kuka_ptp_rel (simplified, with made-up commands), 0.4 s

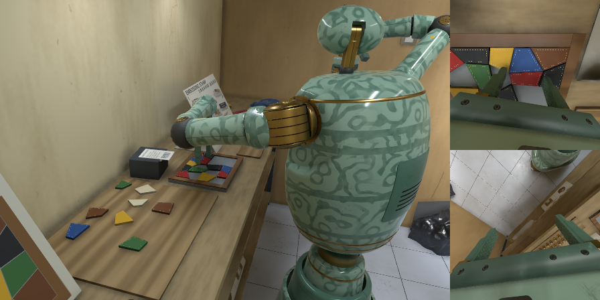R joints 29 134 -3 129 164 -96 55, 307 -363 311, 0 0 -100, 0 100 0, 110. L joints 81 22 -77 77 108 -112 -70, 564 124 33, 0 0 -100, 37 -93 0, 67. Torso joints 278. Base. Camera -384 827 585, 69 -60 -40, -64 -77 4

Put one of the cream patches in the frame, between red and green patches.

L: PTP_REL {A1 1.14, A2 0.65, A3 -0.11, A4 1.25, A5 1.69, A6 -1.15, A7 1.24}
L: GRIP(66.5)
